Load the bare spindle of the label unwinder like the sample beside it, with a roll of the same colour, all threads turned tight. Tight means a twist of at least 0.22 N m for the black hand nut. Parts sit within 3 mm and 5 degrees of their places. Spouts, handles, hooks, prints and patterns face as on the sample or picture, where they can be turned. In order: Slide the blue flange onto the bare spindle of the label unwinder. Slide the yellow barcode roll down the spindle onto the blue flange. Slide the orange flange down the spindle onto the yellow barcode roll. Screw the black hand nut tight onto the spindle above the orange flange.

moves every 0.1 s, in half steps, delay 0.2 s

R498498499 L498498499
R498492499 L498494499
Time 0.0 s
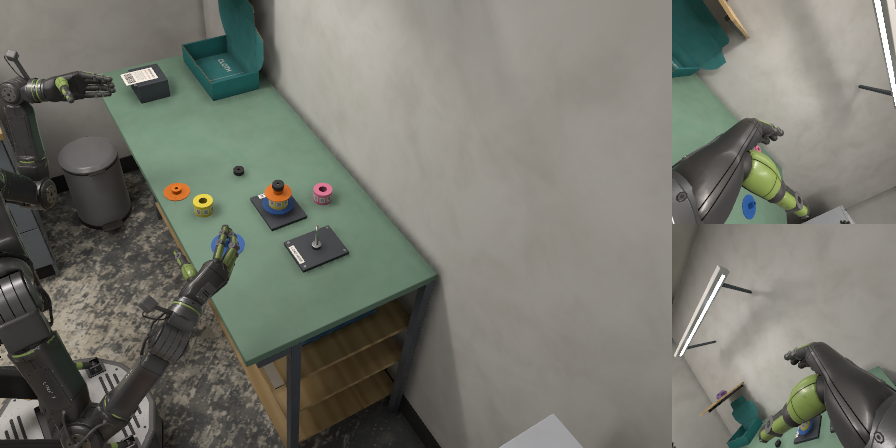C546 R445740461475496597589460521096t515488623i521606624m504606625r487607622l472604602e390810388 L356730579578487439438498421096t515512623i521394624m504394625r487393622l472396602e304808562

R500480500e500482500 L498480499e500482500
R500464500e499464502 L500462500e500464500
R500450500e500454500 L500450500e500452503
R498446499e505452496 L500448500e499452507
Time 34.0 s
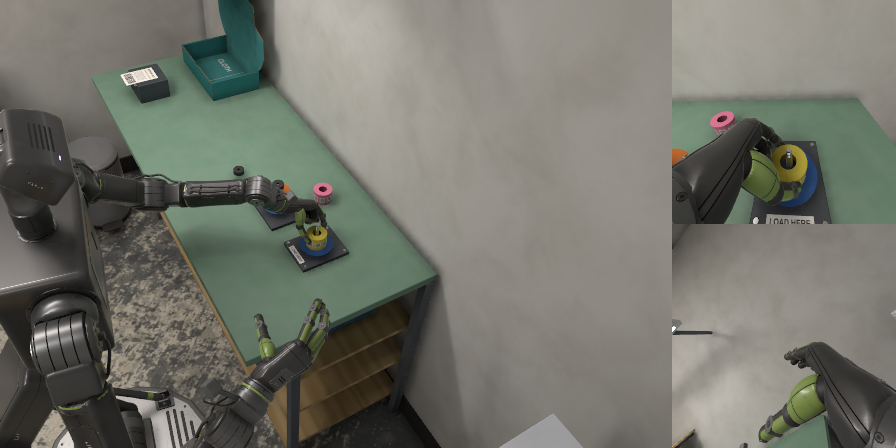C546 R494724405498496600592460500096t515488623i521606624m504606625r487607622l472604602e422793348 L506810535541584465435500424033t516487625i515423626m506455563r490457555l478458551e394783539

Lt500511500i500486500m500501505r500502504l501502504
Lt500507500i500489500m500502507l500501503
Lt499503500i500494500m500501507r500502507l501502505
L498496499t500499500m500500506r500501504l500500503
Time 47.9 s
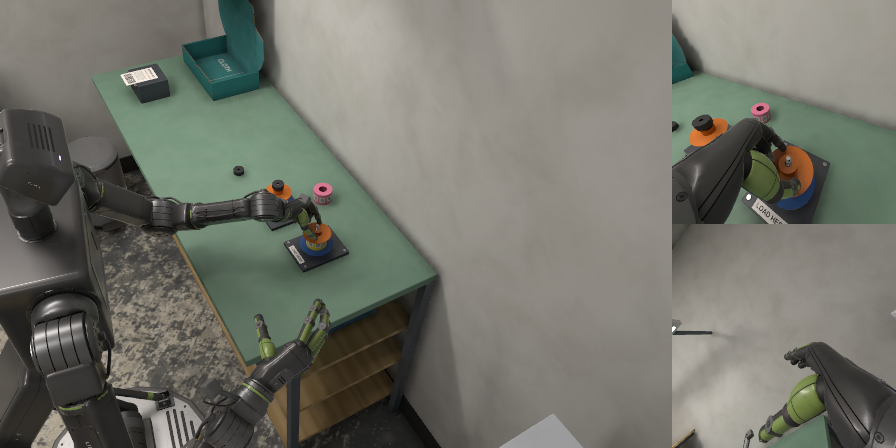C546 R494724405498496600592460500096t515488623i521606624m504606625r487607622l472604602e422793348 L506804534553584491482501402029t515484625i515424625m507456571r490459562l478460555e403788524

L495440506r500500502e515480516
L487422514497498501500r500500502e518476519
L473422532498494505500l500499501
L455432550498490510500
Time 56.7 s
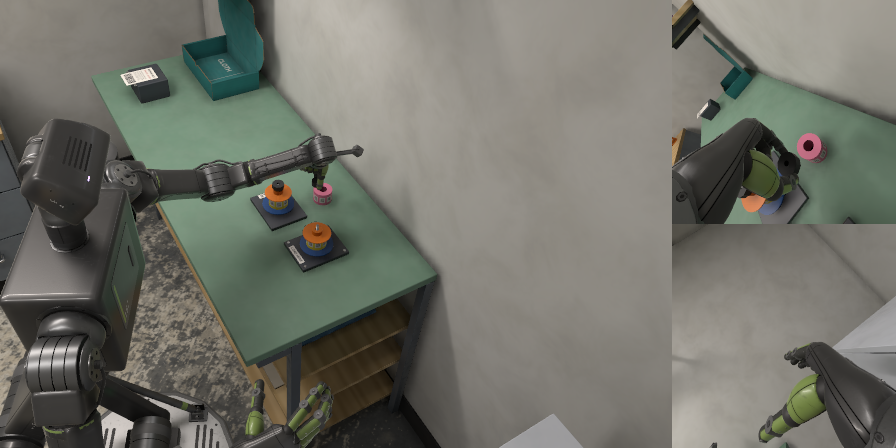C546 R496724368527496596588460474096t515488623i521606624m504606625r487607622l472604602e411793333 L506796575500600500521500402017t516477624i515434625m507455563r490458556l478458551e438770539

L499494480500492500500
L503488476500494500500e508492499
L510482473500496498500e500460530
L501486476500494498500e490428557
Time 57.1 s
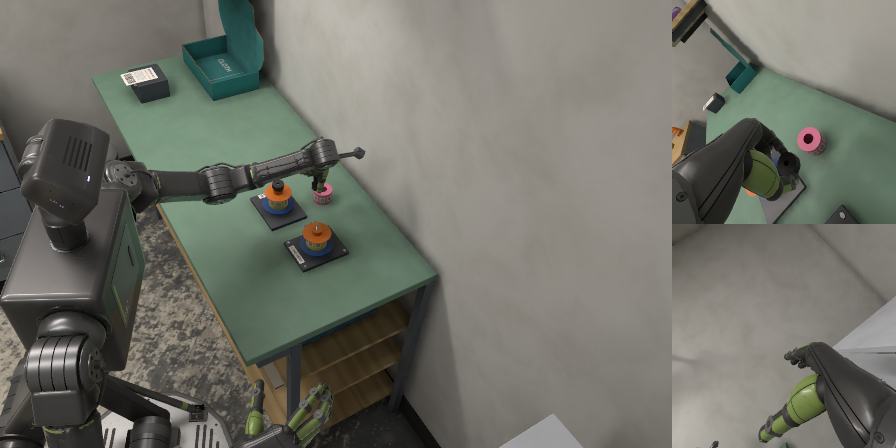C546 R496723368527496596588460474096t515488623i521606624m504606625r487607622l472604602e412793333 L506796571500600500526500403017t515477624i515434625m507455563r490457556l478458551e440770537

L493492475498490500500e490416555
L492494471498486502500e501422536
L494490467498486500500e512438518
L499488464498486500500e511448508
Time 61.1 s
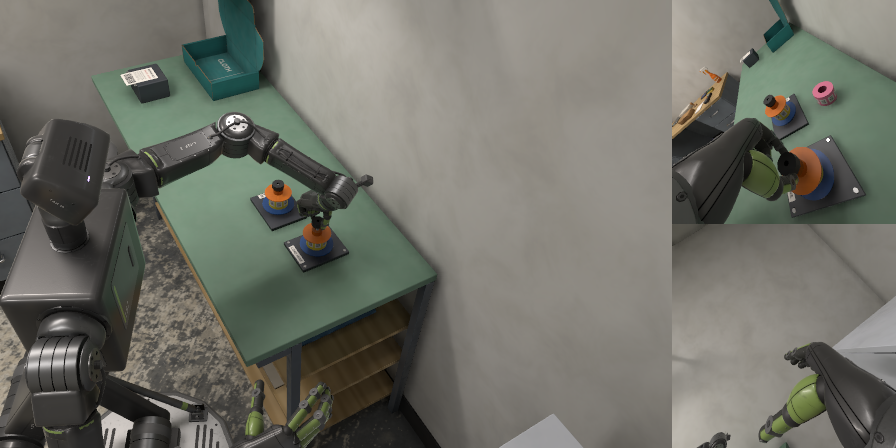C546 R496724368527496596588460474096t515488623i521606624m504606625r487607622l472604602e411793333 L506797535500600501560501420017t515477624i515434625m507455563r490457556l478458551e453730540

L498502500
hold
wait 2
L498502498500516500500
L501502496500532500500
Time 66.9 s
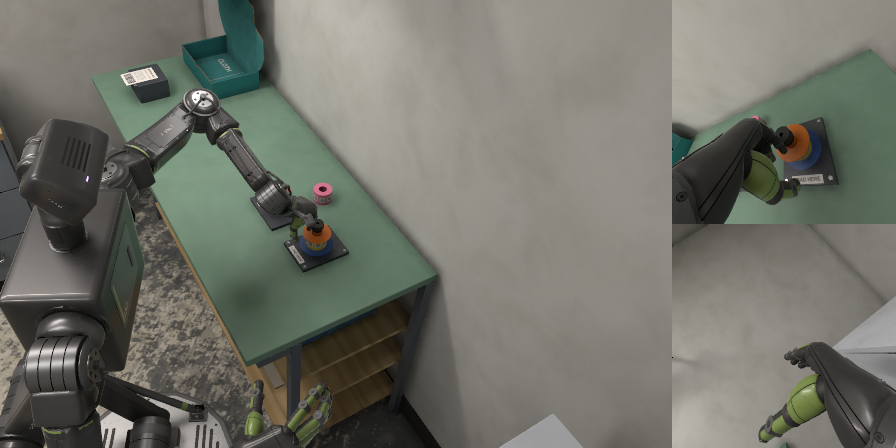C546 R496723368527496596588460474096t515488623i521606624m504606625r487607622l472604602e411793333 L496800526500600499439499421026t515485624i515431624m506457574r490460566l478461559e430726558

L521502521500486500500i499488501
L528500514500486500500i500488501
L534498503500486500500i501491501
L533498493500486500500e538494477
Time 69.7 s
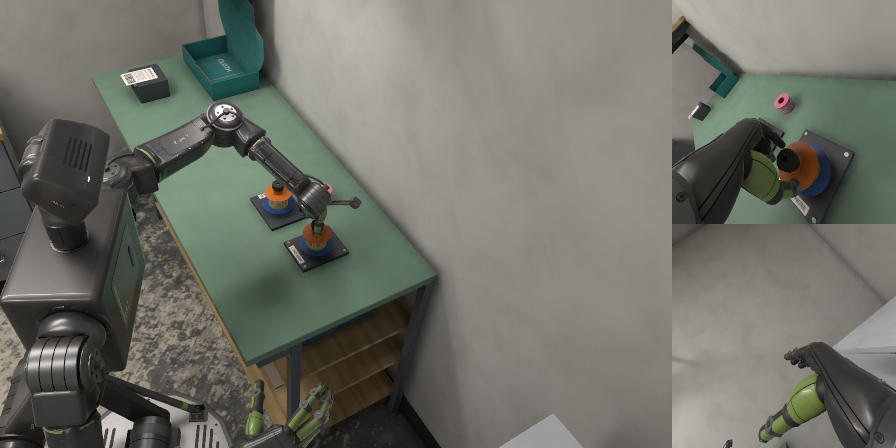C546 R496723368527496596588460474096t515488623i521606624m504606625r487607622l472604602e411793333 L506800533500600499503499400032t515485624i515419625m506457574r490460566l478461559e445728548

hold
hold
L498498486502500500500
L501498476
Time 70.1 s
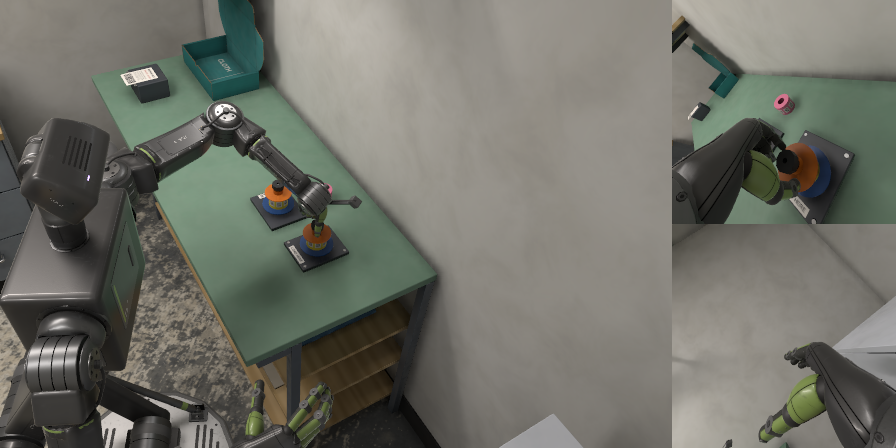C546 R496724368527496596588460474096t515488623i521606624m504606625r487607622l472604602e411793333 L506800534500600499503499400030t515485624i515422626m506457574r490460566l478461559e445728548

L513498478502500500500
L523498483
L523498479i500505500
L518498474i500507499
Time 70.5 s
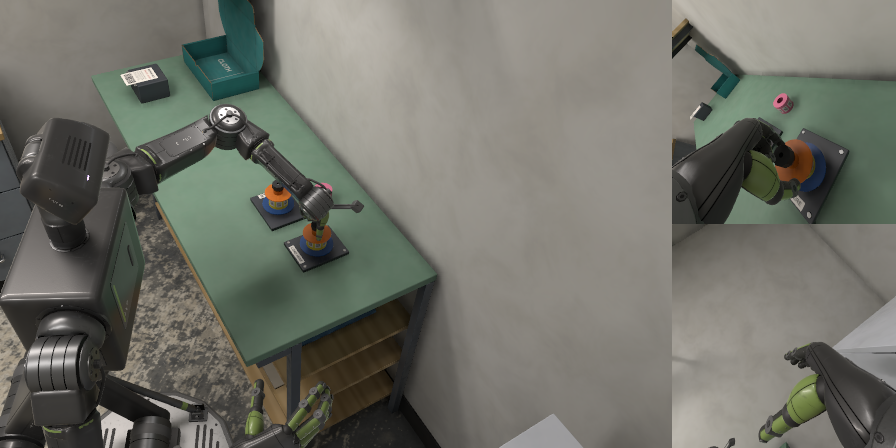C546 R496723368527496596588460474096t515488623i521606624m504606625r487607622l472604602e411793333 L508800531499600501503501400033t515485624i514417626m506457574r490460566l478461559e448728546

L508498471i501509499
L496498467i501510499
L484498470i500510500
L475498476i499507500
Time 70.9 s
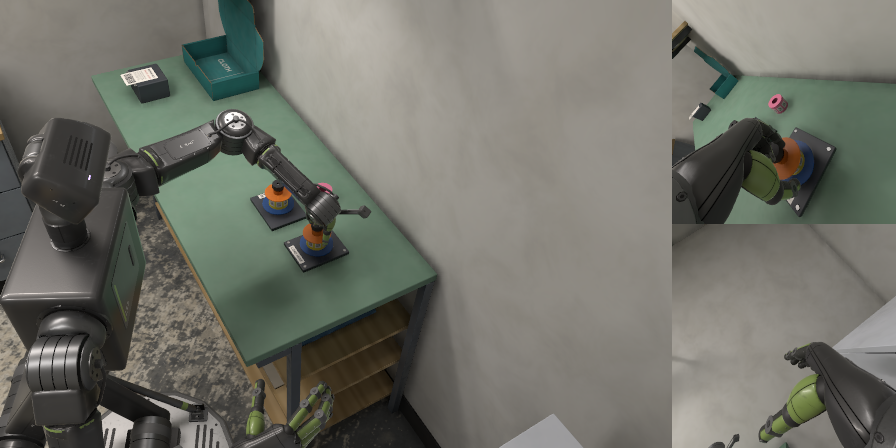C546 R496724368527496596588460474096t515488623i521606624m504606625r487607622l472604602e411793333 L512800526500600501503501400032t515485624i516419625m506457574r490460566l478461559e452729542

L470498486e497496506
L466500497i498499500e490496513
L469500506i499497500e484494514
L472500516i499495500
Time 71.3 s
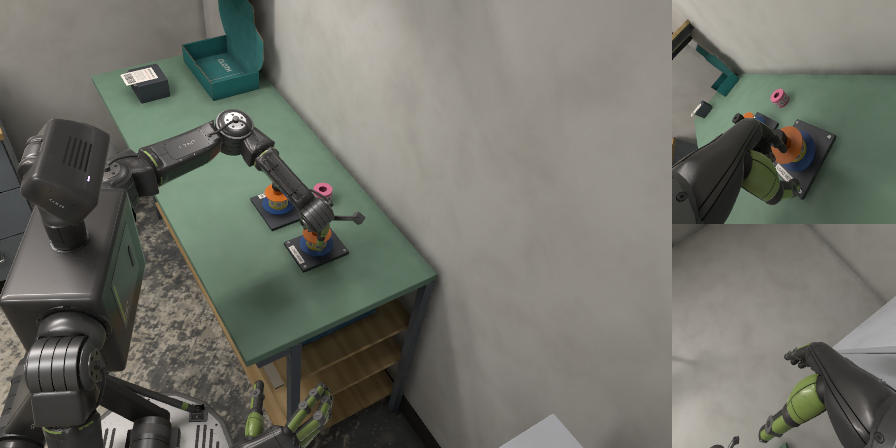C546 R496724368527496596588460474096t515488623i521606624m504606625r487607622l472604602e411793333 L507800521500600501502501400027t515485624i515428625m506457574r490460566l478461559e452729541

L481500524i499493501
L488500529i499492501
L498500532i499490501
L509500534i500489500
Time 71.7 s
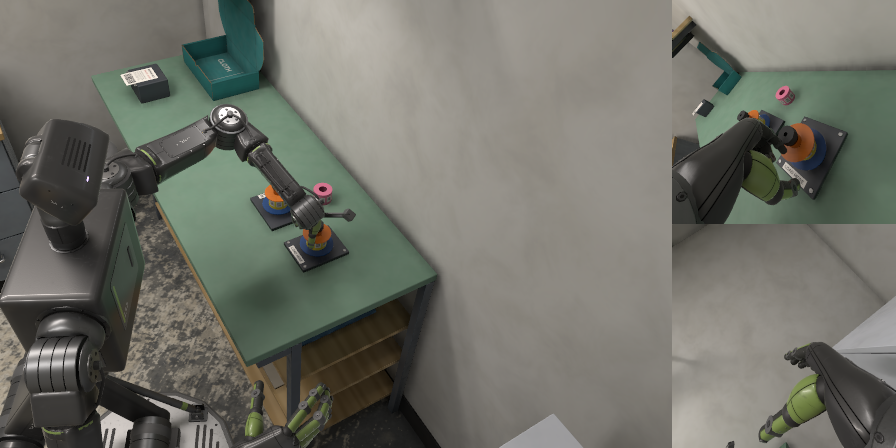C546 R496724368527496596588460474096t515488623i521606624m504606625r487607622l472604602e411793333 L502800524499600501503501400026t515484624i515429625m507457574r490460566l478461559e448728545

L520500529i501490500
L529498520
L531498506
L531498496i502502501
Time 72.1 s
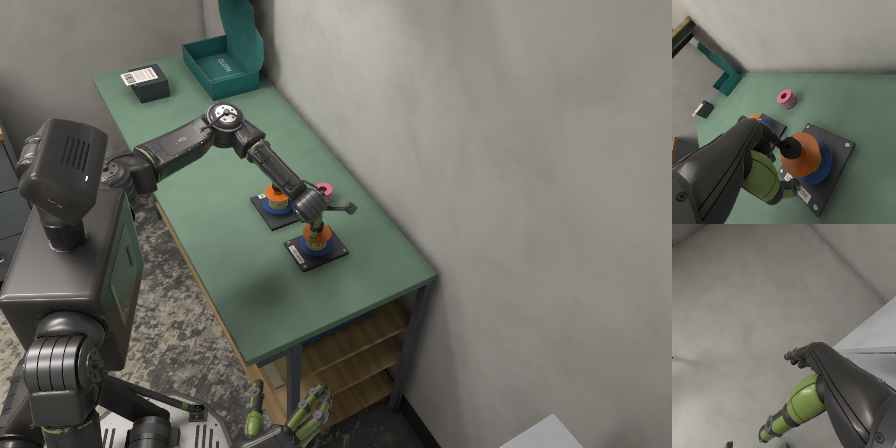C546 R496723368527496596588460474096t515488623i521606624m504606625r487607622l472604602e412793333 L504800530499600501503501400033t515484624i513417625m507457574r490460566l478461559e446728547

L524498487i502504501
L519496480i501506500
L510498475i501507500
L502498472i500507500
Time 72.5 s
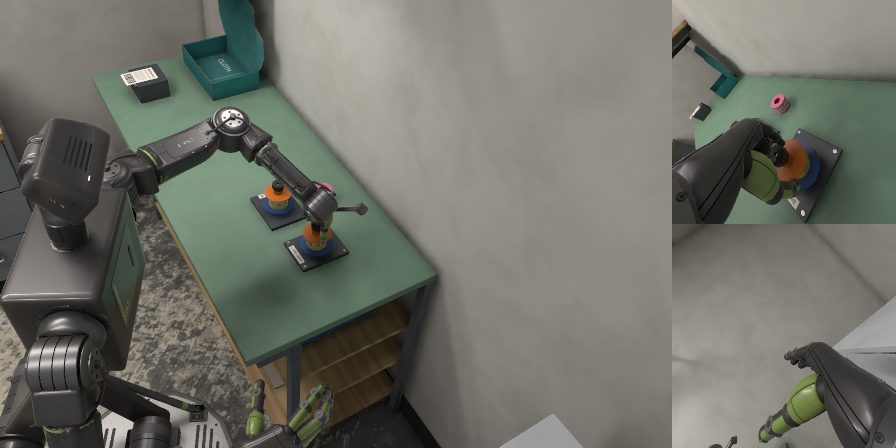C546 R496724368527496596588460474096t515488623i521606624m504606625r487607622l472604602e411793333 L510801529499600501503501400034t515485624i516415626m506457574r490460566l478461559e450729544

L492498473i499508500
L482498473i499508499
L472498482i498506499
L465500491i498503499e493496509
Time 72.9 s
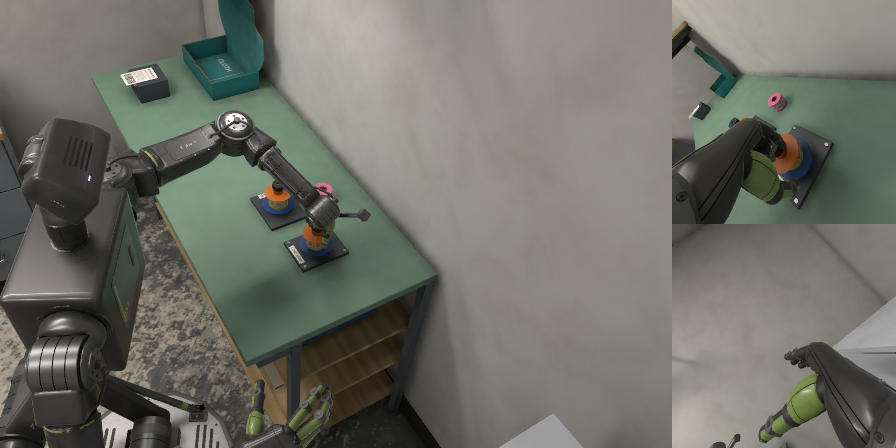C546 R496724368527496596588460474096t515488623i521606624m504606625r487607622l472604602e411793333 L511800523500600501502501400031t515485624i517421626m506457574r490460566l478461559e452729541

L463500503i498500500e488496514
L466500513i498497500e483498520
L475500521i499496500e482498516
L484500528i499493501
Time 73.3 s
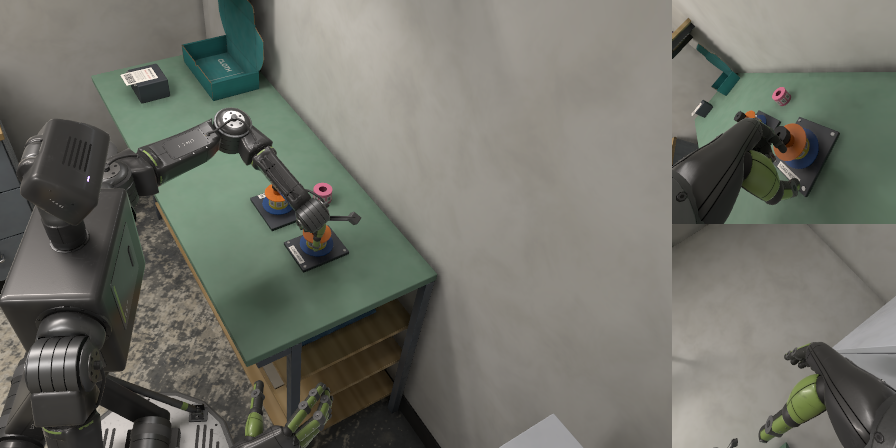C546 R496724368527496596588460474096t515488623i521606624m504606625r487607622l472604602e411793333 L504800521500600501502501400027t515484624i515428625m506457574r490460566l478461559e451729543

L494500531i499491501
L501500535i500489501
L514502532i500489501
L524500528i501491500
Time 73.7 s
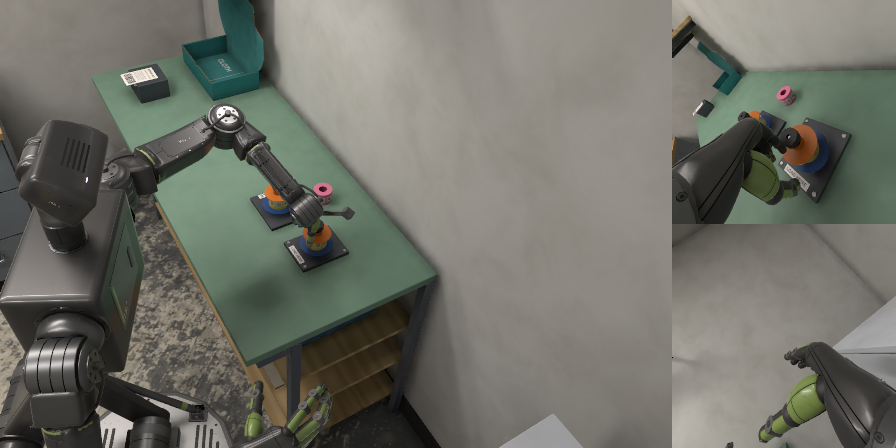C546 R496724368527496596588460474096t515488623i521606624m504606625r487607622l472604602e412793333 L501800526499600500503501400027t515484624i514427625m507457574r490460566l478461559e447728546

L532498515i502496500
L532498502
L525498491i502503500
L518496488i501504500
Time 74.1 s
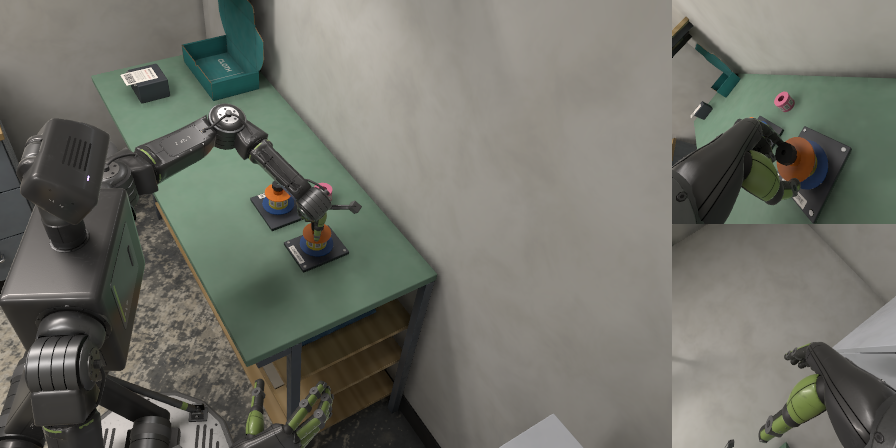C546 R496723369527496596588460474096t515488623i521606624m504606625r487607622l472604602e412793333 L507801531499600500503500400034t515484624i514415625m506457574r490460566l478461559e447729546

L497496508i501506500
L476496531i500507500
L474498531i500506500
L486498514
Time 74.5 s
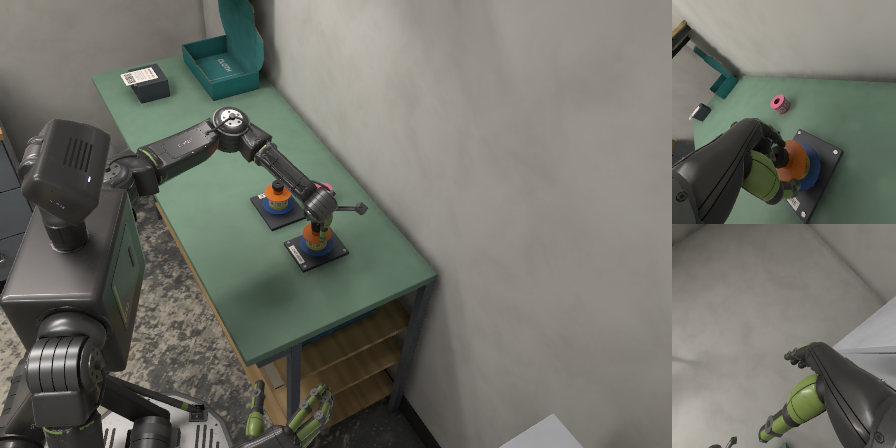C546 R496724368527496596588460474096t515488623i521606624m504606625r487607622l472604602e411793333 L509801531499600501503501400032t515485624i516419625m506457574r490460566l478461559e449729544

Li499500500
L500498500
hold
hold
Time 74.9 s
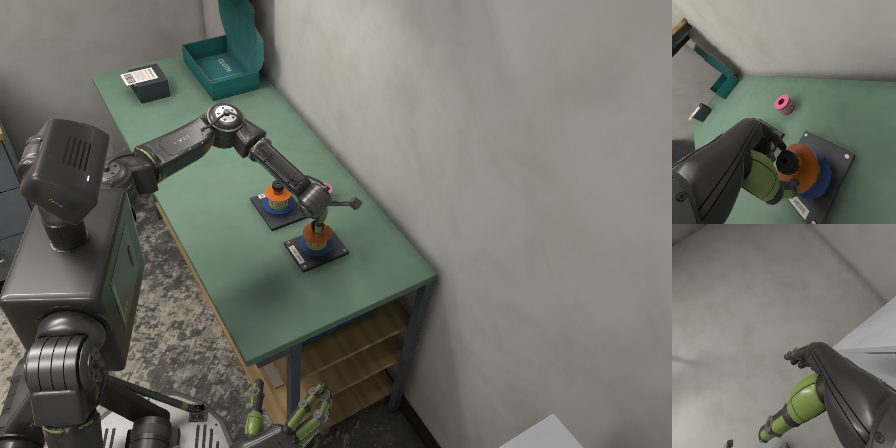C546 R496723368527496596588460474096t515488623i521606624m504606625r487607622l472604602e411793333 L506801534499600500503500400030t515485624i515423625m506457574r490460566l478461559e446729547

L498498488e509496491
L499498476e514492486
L509498477e518500484
L521498483e519502480
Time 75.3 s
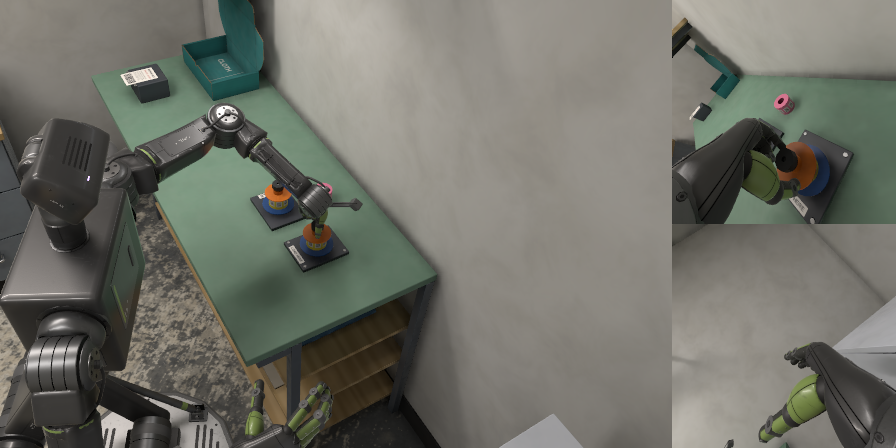C546 R496723368527496596588460474096t515488623i521606624m504606625r487607622l472604602e411793333 L506801532499600500503500400030t515484624i515422625m506457574r490460566l478461559e446729547

L523498481i501505500
L517498476i501507500
L508498471i501509500
L500498470i501510500
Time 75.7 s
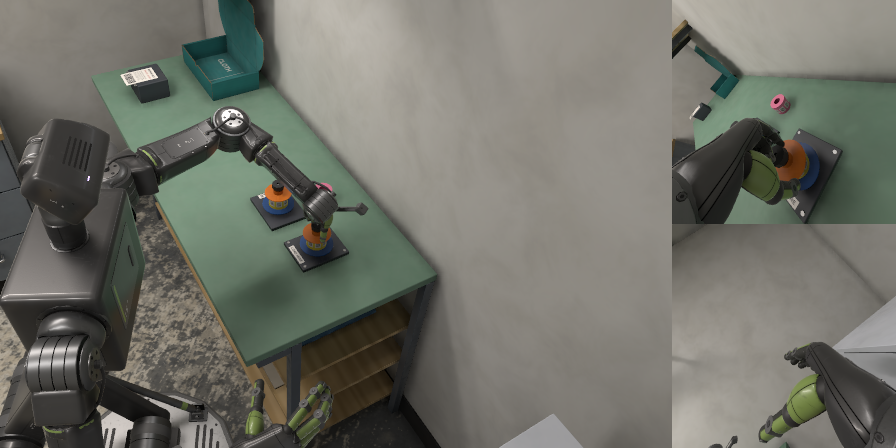C546 R496724369527496596588460474096t515488623i521606624m504606625r487607622l472604602e412793333 L510801529499600501503501400033t515484624i515416625m506457574r490460566l478461559e450728543

L488498472i500510499
L477498475i499507499
L463500473
L451500477i499500500
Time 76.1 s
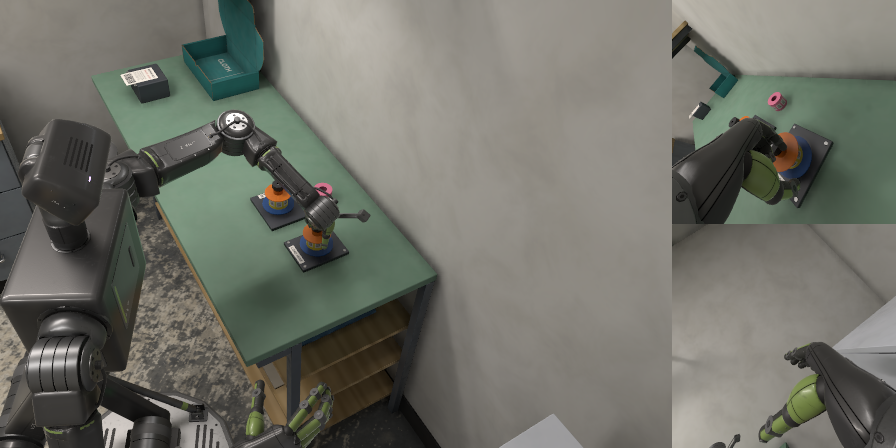C546 R496724368527496596588460474096t515488623i521606624m504606625r487607622l472604602e411793333 L510801523500600501502501400029t515485624i516425625m506457574r490460566l478461559e453729541

L451498503i500496500
L459498535i500495501
L478498556
L500498561e475494523
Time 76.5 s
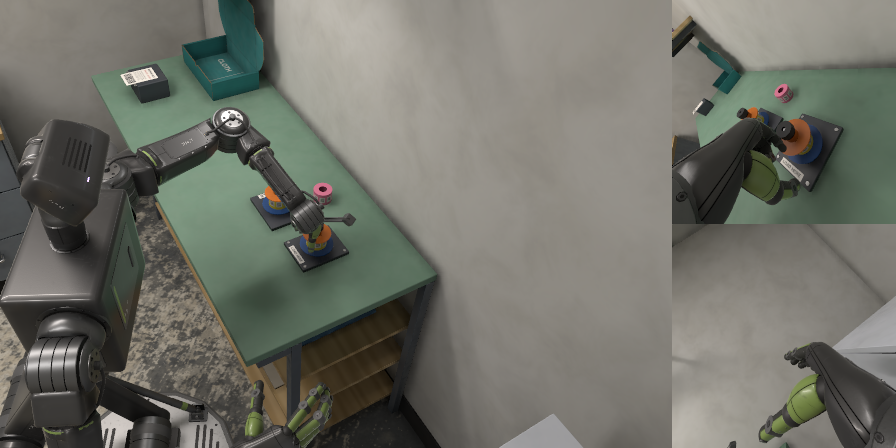C546 R496724368527496596588460474096t515488623i521606624m504606625r487607622l472604602e411793333 L501801521500600501503501400029t515484624i515425625m506457574r490460566l478461559e450729544

L525498550e495492503
L542498534
L532498517
L512496504
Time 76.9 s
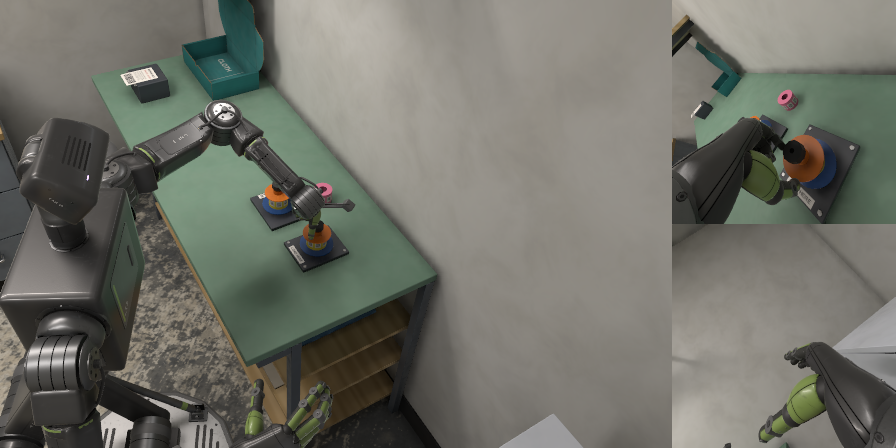C546 R496724368527496596588460474096t515488623i521606624m504606625r487607622l472604602e411793333 L503801533499600500503500400030t515484624i515422626m506457574r490460566l478461559e444728549

L500498502
hold
hold
L498498500
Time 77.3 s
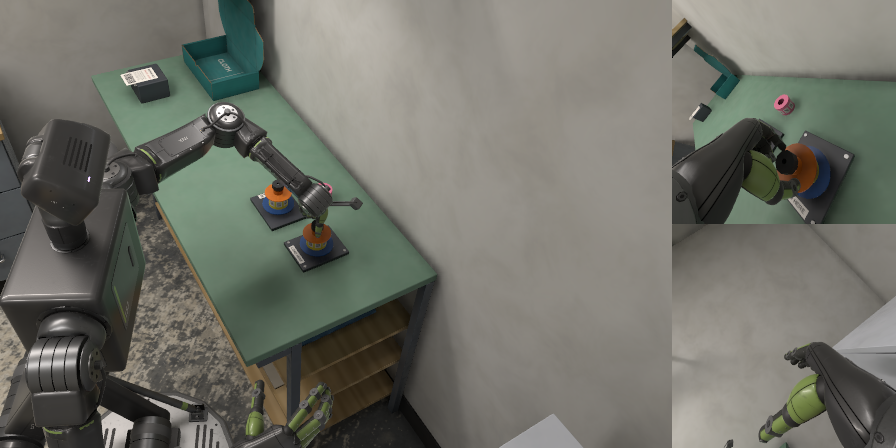C546 R496723368527496596588460474096t515488623i521606624m504606625r487607622l472604602e411793333 L506801534499600500503500400030t515484624i515422626m506457574r490460566l478461559e446728547

hold
hold
hold
L498496498
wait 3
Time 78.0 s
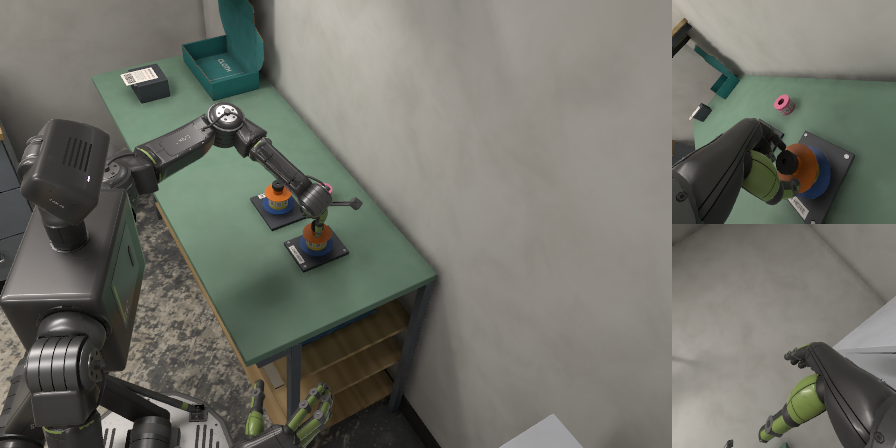C546 R496723368527496596588460474096t515488623i521606624m504606625r487607622l472604602e411793333 L506801534499600500503501400030t515484624i515422626m506457574r490460566l478461559e446728547

L498498500500472500500t500495500i500506500
L498498500500450500500
L496500499500462500500t500495500i500506500
L494498499t500496500i500506500
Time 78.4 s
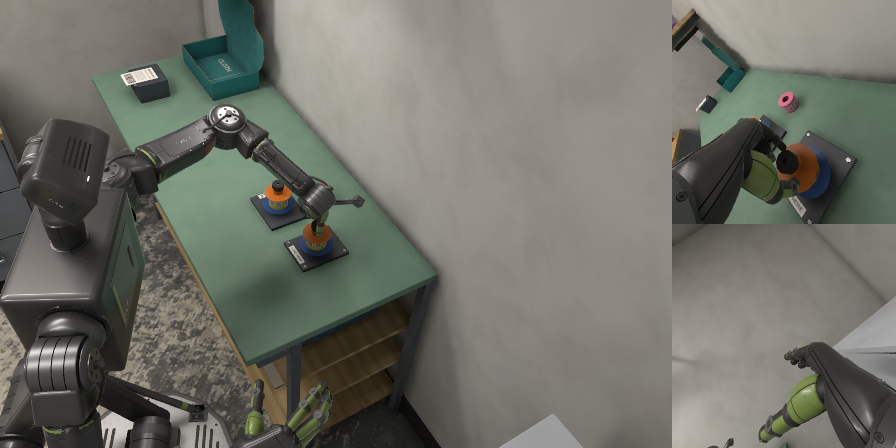C546 R496723368527496596588460474096t515488623i521606624m504606625r487607622l472604602e411793333 L506800534500600500516501401026t515482624i515425626m506457574r490460566l478461559e447729546

Lt500496500i500501499
Lt500496500i500500499
Lt500496500
L498496500t500496500i500499500
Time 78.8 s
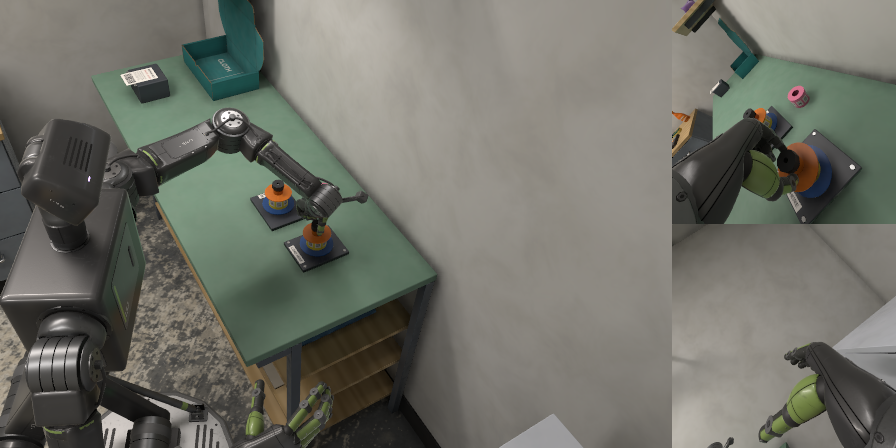C546 R496723368527496596588460474096t515488623i521606624m504606625r487607622l472604602e411793333 L506801534499600501527501404020t515477624i515428625m506457574r490460566l478461559e449730544

Lt500496500
Lt500499500i500499500
L498498502t500495499i500505500m500500499
Lt501489497i501512498m500500497r500500497l501500498
Lt502484495i502517496
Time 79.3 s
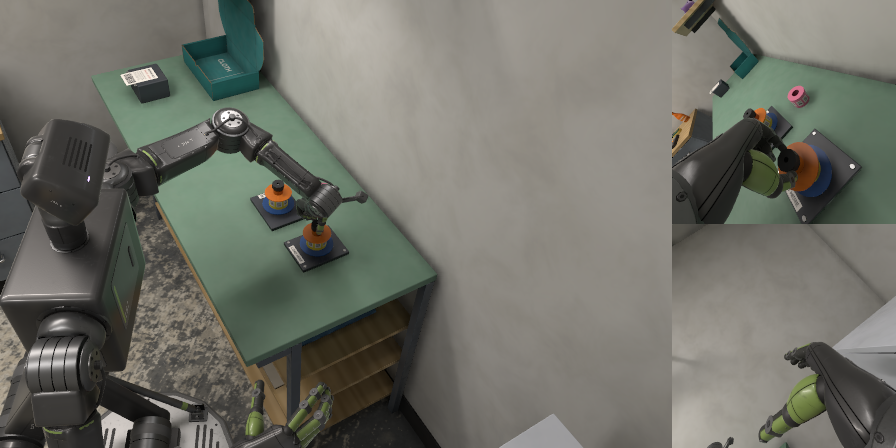C546 R496724368527496596588460474096t515488623i521606624m504606625r487607622l472604602e411793333 L506800534500600501527501404016t515473624i515428625m507457574r490460566l478461559e449730544

Li502515496m500500497r500500497l501499497
Lt502483495i502516496m500500497r500500497
Lt501483495m500500497l500500498
Lm500500497r500500497l500500498
Lm500500497l500500498
Lm500500497r500499497l500499498
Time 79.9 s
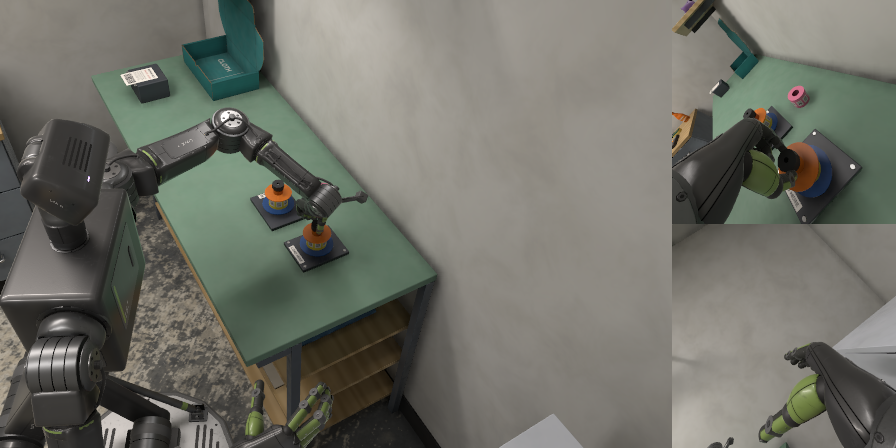C546 R496724368527496596588460474096t515488623i521606624m504606625r487607622l472604602e411793333 L506800534499600501527501404014t515473624i515430625m507456569r490460561l479460556e449730544

hold
Lm500500497r500499498l500499498
hold
hold
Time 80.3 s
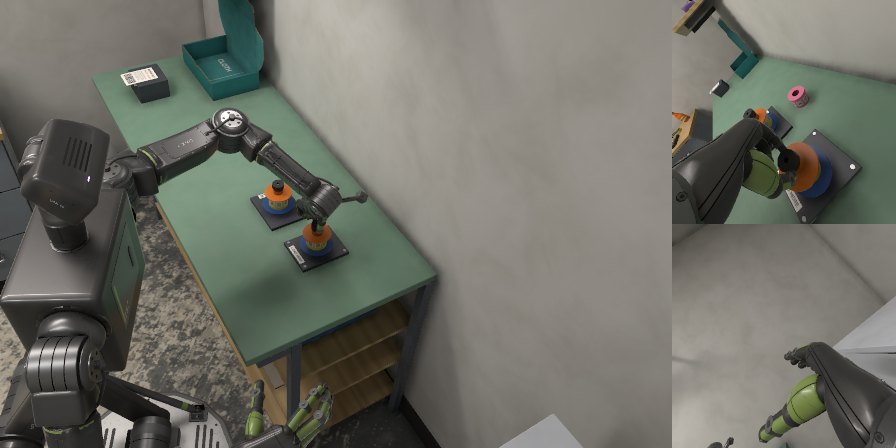C546 R496724368527496596588460474096t515488623i521606624m504606625r487607622l472604602e411793333 L506800534499600501527501404014t515473624i515430625m507456565r490459558l478459553e449730544

L499498504500514500500t503473491i504525492m500499500r500498499
L501498504500534500500t504462483i505536485
L501496506500562500500t505461482i505536484m500499500e468482528
L501496506500586500500t507461482i504536484l500500499
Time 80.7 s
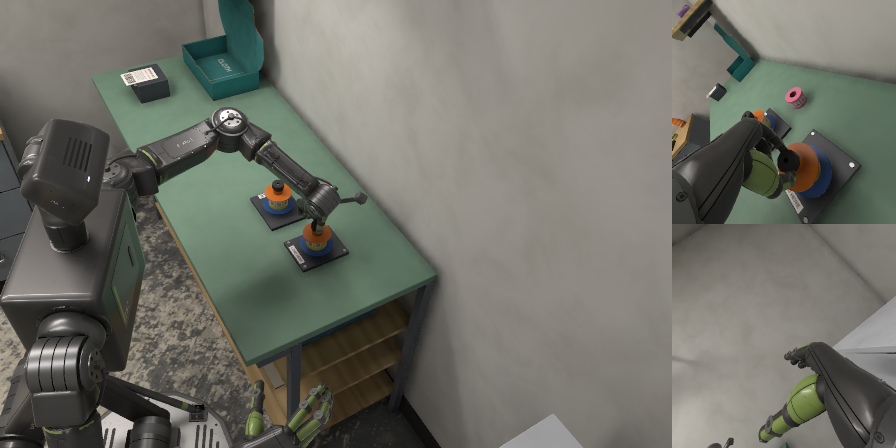C546 R496724368527496596588460474096t515488623i521606624m504606625r487607622l472604602e411793333 L506801534499600500520501402014t514472624i516430625m507456563r490458557l478458552e449730545

L501496504500596498500t510460482
L501496504500598498500m500500499e429488549
L501496504500598500500
L501496504500598500500
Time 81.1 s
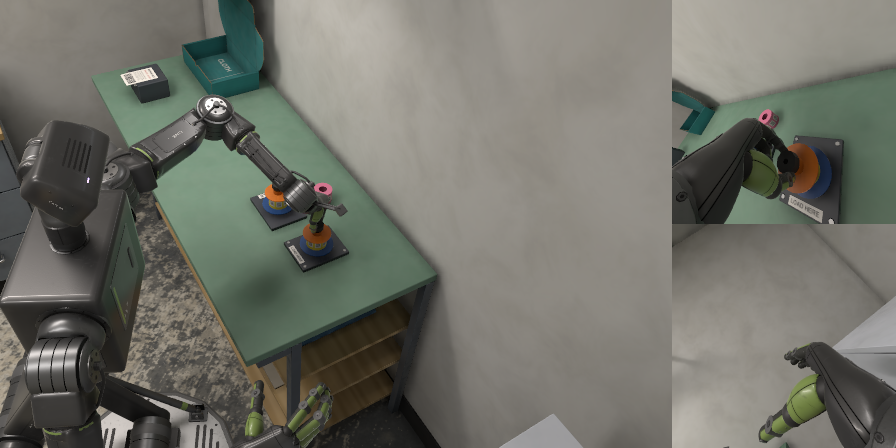C546 R496723368527496596588460474096t515488623i521606624m504606625r487607622l472604602e412793333 L506801534499600500458500409014t512473624i516432625m507455563r490457556l478458551e439727553

L501496504500598498500t508460481i506534485r500500499
L502496502500596498500e436496525
L504496503500586498500
L504496501500576498500
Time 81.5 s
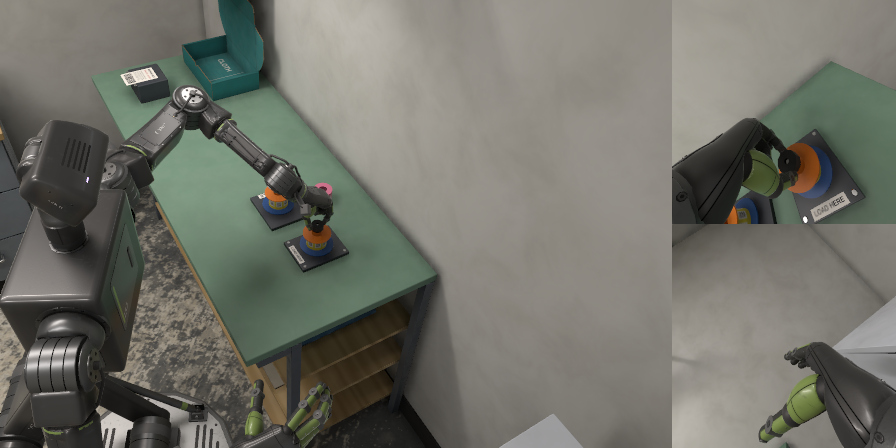C546 R496723368527496596588460474096t515488623i521606624m504606625r487607622l472604602e412793333 L505801534498600500409498459014t517473624i515432625m507455562r490457556l478458551e423727561

L502496500500568498500t501460482
L504496501498564498500
L504496501498560498500
L504496501500558498500
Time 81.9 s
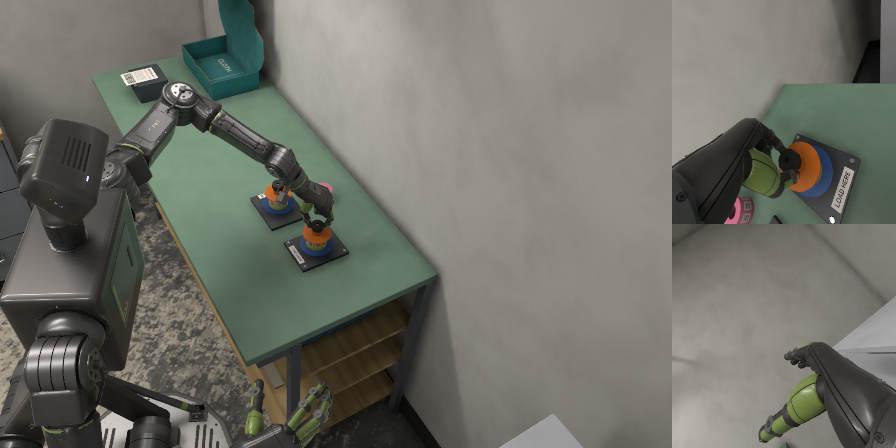C546 R496723368527496596588460474096t515488623i521606624m504606625r487607622l472604602e412793333 L506801535498600501401498513014t520473624i515432625m507455562r490457556l478458551e416726564

Re500500502 L504496501500562498500e513524496
Re498500502 L504496501498568498500t497461482e519538495
L504496499498572500500e528540488
L502496498498578500500
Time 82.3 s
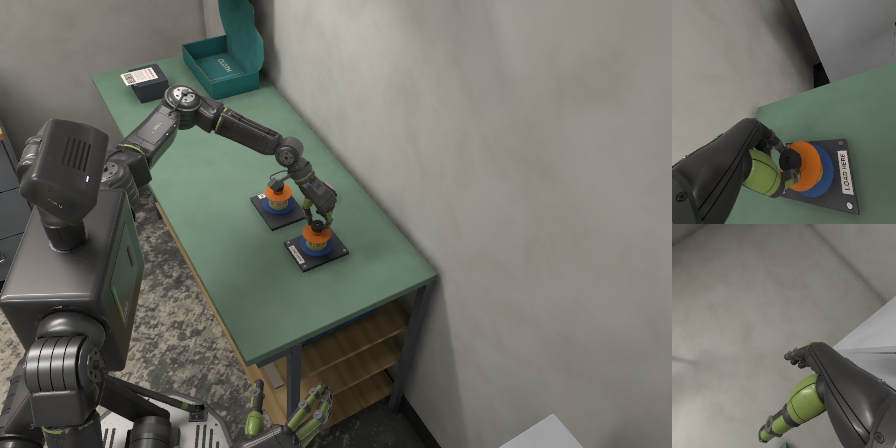C546 R496723368527496596588460474096t515488623i521606624m504606625r487607622l472604602e412793333 L506801535499600501417498555014t522472624i514431625m507455562r490457556l478458551e417729564

L503496496498586500500
L503496494498576498500t493462482i507536484
L501496494498560500500
L499496494500536500500t489462482
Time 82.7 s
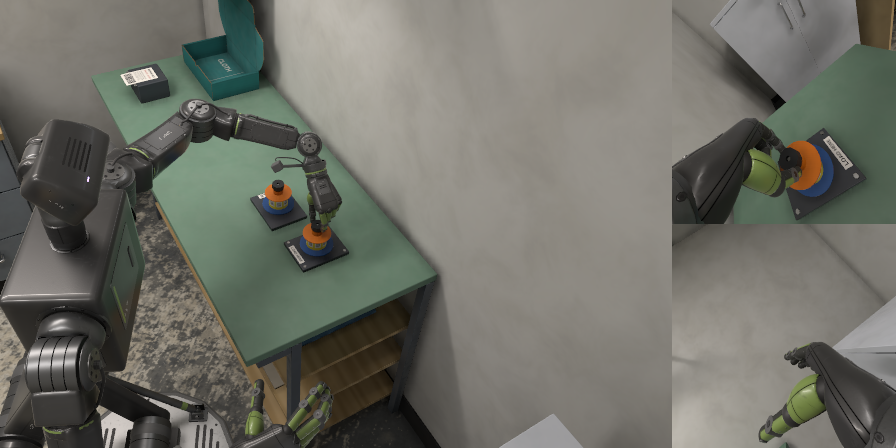C546 R496723368527496596588460474096t515488623i521606624m504606625r487607622l472604602e412793333 L507801535499600501460499592013t525471624i514431625m507455562r490457556l478458551e427735560

L497496495
Lt488462482i507537483
hold
Lt493468487i506531488
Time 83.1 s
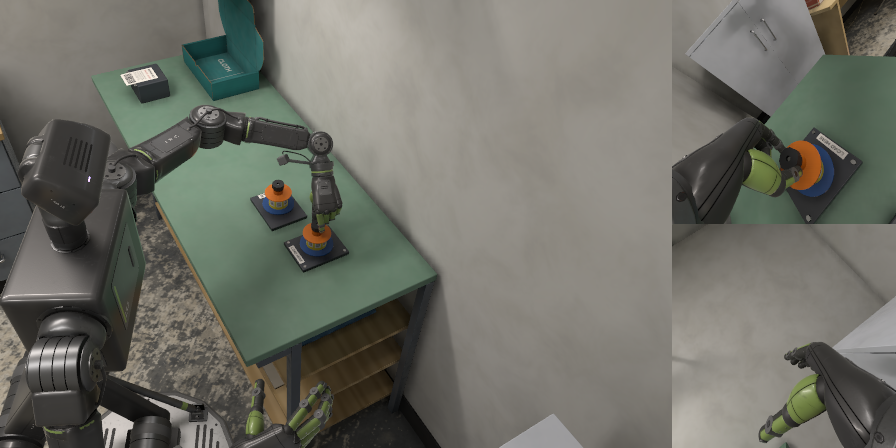C546 R496723368527496596588460474096t515488623i521606624m504606625r487607622l472604602e412793333 L507801535500600501479499598013t525471624i514431625m507455562r490457556l478458551e433737556

Lt494488497i502512497
Lt500501500i500499500
Lt500503500i500497500
Lt499504500i500495500
L498496498500500500500t494517500i500485500m500501505r500501502l500501501
Lt491518499i501488500m500502507r500502506l501502505
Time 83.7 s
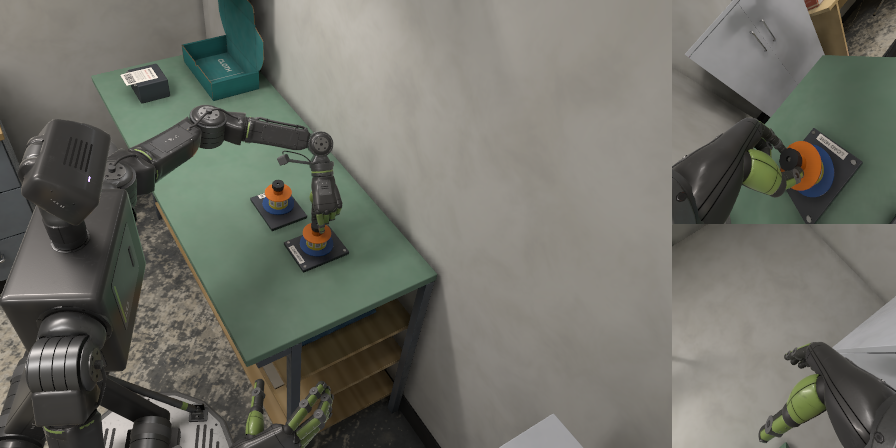C546 R496723368527496596588460474096t515488623i521606624m504606625r487607622l472604602e412793333 L507801535499600501479499598017t526474624i514429625m507455562r490457556l478458551e433737556

Lt492511500i501495500m500502507r500501505l501501504
Lt495502500m500500506r500501503l501501506
L498496500t498504500i500496500m500499505r500502503
L498484500t499505500i500493500r500502503l500501504
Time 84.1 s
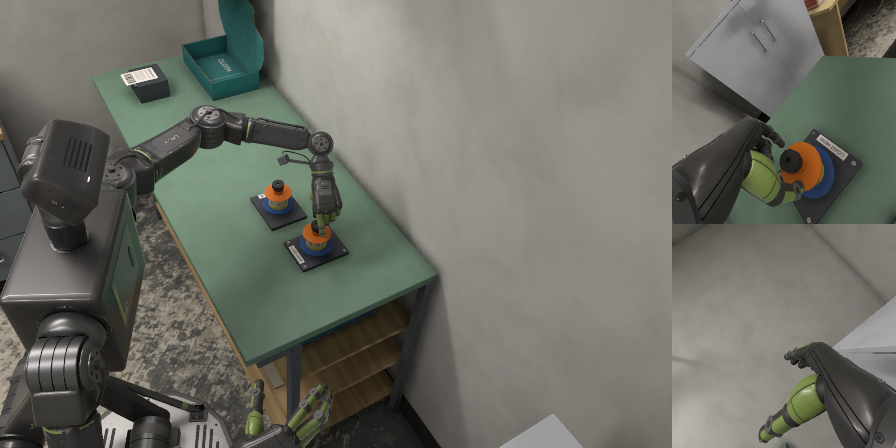C546 R496723368527496596588460474096t515488623i521606624m504606625r487607622l472604602e412793333 L507800534499600501479499598039t518491624i515416625m507457569r490459560l478460554e433737556

L496468499t499505500i500494500r500501503l500500502
L490446499
L480428495r500499501
L457428488r500499501
